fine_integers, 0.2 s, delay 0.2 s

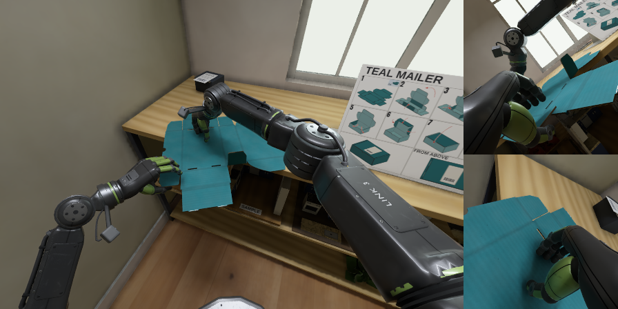R 663 88 877, 0 2 -100, 85 53 1, 44, tips 15 17 124, 21 76 125, 4 76 125, -12 77 122, -27 79 109. L 446 158 883, 47 -51 -72, -48 54 -70, 41, tips 15 -18 124, 21 -74 125, 4 -75 125, -12 -75 122, -28 -77 109. Base. Camera 102 -2 1312, 72 -3 -70, -4 -100 0
66316,8813,87717,-15181,-27377,-312,4411,1503,1725,12375,2097,7632,12516,416,7639,12500,-1244,7711,12174,-2742,7854,10936,44608,15818,88291,-9611,25044,-10115,4085,1482,-1848,12434,2094,-7413,12543,409,-7453,12517,-1244,-7511,12169,-2755,-7663,10929,0,0,0

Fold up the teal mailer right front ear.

66308,8624,86457,-15254,-27408,-341,2773,1593,2326,12365,2097,7232,12516,410,7442,12501,-1242,7727,12176,-2737,7872,10935,47935,16214,93101,-9612,25015,-10134,4020,1472,-1918,12406,2093,-7365,12555,408,-7450,12520,-1248,-7528,12166,-2749,-7650,10929,4,3,-2
